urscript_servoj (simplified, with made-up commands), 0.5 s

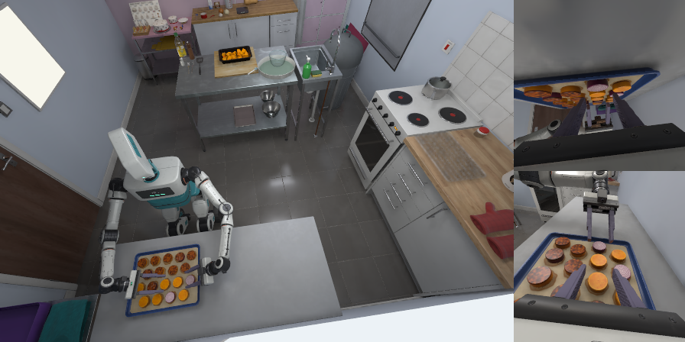R joints 69 12 -41 50 94 -79 -63, 627 21 854, 4 84 -55, 100 -5 0, 64. L joints 76 36 -65 48 128 -80 102, 627 164 854, 9 -85 -51, 99 11 0, 64. Torso joints 198. Base. Camera 832 592 2138, -55 3 -83, 14 99 -5
right: servoj([1.1998, 0.2046, -0.7090, 0.8743, 1.6479, -1.3854, -1.0952])
right: rq_move(128)
left: servoj([1.3309, 0.6369, -1.1371, 0.8456, 2.2372, -1.3946, 1.7791])
left: rq_move(128)
set_torso([0.198])
set_base([0.000, 0.000, 0.0000])

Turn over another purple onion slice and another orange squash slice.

right: servoj([1.1628, 0.1982, -0.7075, 0.8588, 1.6388, -1.3639, -1.1371])
left: servoj([1.2876, 0.6281, -1.1298, 0.8325, 2.2292, -1.3748, 1.7397])
set_base([0.000, 0.000, -0.0002])
